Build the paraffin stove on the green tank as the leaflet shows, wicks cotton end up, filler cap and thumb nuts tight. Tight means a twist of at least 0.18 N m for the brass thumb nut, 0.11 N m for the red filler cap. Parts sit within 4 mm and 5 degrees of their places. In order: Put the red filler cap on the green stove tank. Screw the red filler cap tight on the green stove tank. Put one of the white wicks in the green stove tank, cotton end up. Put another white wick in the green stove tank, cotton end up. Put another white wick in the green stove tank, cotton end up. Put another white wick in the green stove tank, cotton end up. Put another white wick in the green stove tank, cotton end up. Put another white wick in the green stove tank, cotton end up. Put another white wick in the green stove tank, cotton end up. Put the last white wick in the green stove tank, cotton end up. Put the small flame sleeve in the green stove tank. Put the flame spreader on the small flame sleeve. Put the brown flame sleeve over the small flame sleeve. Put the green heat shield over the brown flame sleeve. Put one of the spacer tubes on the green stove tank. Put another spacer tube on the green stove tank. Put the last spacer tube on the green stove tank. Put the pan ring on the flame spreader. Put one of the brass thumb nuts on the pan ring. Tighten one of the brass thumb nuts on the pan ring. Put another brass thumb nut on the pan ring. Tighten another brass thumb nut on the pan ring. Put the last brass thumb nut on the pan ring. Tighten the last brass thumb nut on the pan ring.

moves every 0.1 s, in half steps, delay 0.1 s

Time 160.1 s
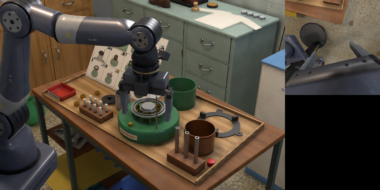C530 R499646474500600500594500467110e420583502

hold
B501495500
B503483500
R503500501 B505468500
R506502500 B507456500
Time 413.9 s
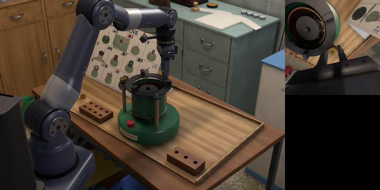C530 R520681601500600499476501597032e462596545

hold
hold
hold
R499498498500530500489
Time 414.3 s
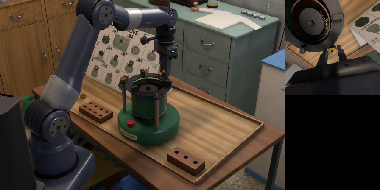C530 R520681601500600499460501591032e462596545

R499498498500560500500
R499500498502586499500
R497500499502604499500
R497500499500610500500
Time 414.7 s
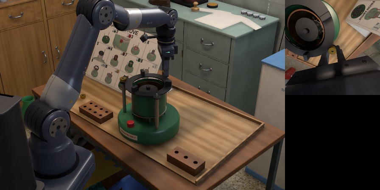C530 R520681601500600500509500600025e462596545

R497500499500614500494
R499500498500612500500
R499500498500612500500
R499500498500614500500
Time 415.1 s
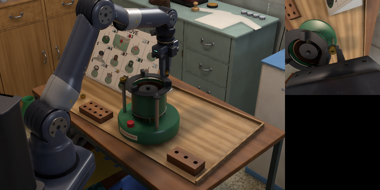C530 R520681601500600500581500559024e462596545

R499500498500614500500
R499500498500612500500
R499500498500612500500
R499500498500614500500
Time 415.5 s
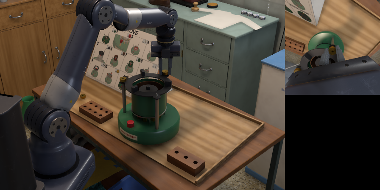C530 R520681601500600499599500487024e462596545

R497500499500614500500
R497500499500612500500
R497500499500614500500
R497500499500612500500
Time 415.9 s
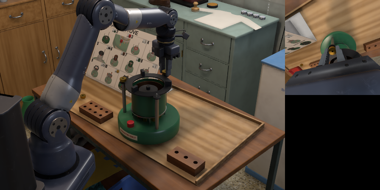C530 R520681601500600499555499416024e462596545

R497500499500614500500
R497500499499614498500
R497500499499612498500
R497500499500612500500
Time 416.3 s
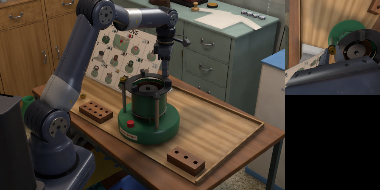C530 R520681601500600499462499408024e462596545

R497500499502612499500
R497500499502612499500
R497500499500612500500
R498500501500612500500
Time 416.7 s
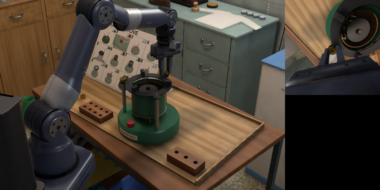C530 R520681601500600499405500468024e462596545

R498500501502610499500
R498500501502594499500
R498500501500566500515
R500500500500512500508
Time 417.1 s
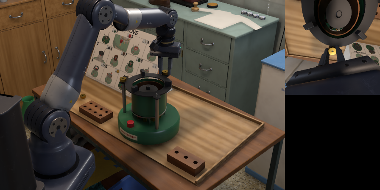C530 R520681601500600499409500542024e462596545

R500500500500456500500
R499498498500418500500
R499498498500396500500
R499498498500388500500
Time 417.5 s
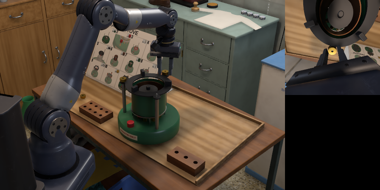C530 R520681601500600499400500505032e462596545

R499498498500386500500
R499498498500388500500
R499498498500388500500
R499498498501386502500
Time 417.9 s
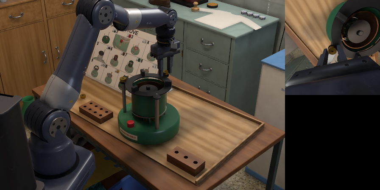C530 R520681601501600499424500435032e462596545

R499498498501388502500
R499500498500386500500
R497500499500388500500
R497498499500386500500
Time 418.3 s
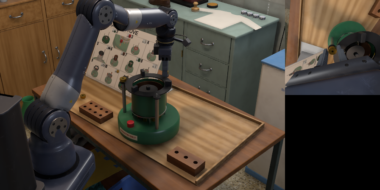C530 R520681601500600499499499400032e462596545

R499498498500388500500
R499498498500386500500
R499500498500388500500
R499498498500388500500
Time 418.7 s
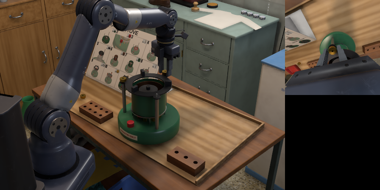C530 R520681601500600500582500443032e462596545

R499498498500388500500
R499498498500388500500
R499500498500388500500
R500500500500388500500
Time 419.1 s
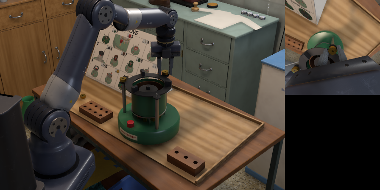C530 R520681601500600500597500525032e462596545

R500498500499388498500
R499498498499386498500
R497498499500388500500
R499500498500386500500
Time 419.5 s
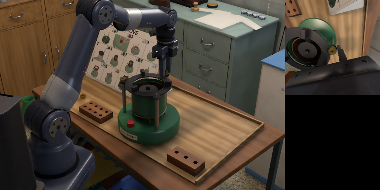C530 R520681601500600499544500590032e462596545

R499500498500390500500
R499498498500406500500
R499498498500430500500
R499498498500460500500
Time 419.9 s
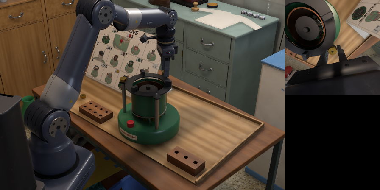C530 R520681601500600499470501595032e462596545

hold
hold
hold
R499500498500528500489
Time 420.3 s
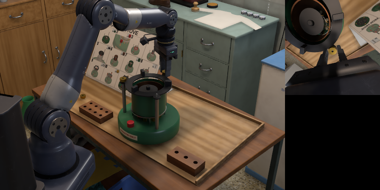C530 R520681601500600499460501592032e462596545

R499500498500560500500
R499498498500586500500
R499498498500604500500
R499498498500612500500
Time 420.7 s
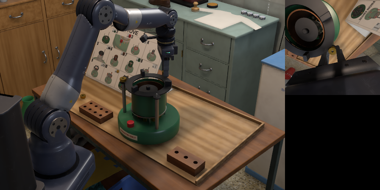C530 R520681601500600499499501600025e462596545

R499498498500612500495
R499498498500612500500
R499498498500612500500
R497498499499612498500
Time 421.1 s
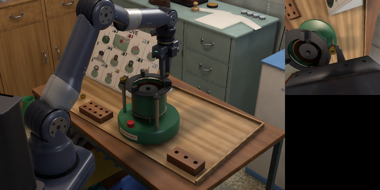C530 R520681601500600499575500567024e462596545

R497498499499614498500
R497498499500614500500
R499498498502614499500
R499498498502614499500
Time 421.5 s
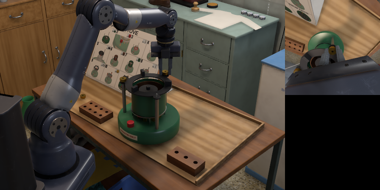C530 R520681601500600499599499487024e462596545

R499498498500612500500
R497498499500610500500
R497498499502612499500
R497498499502614499500
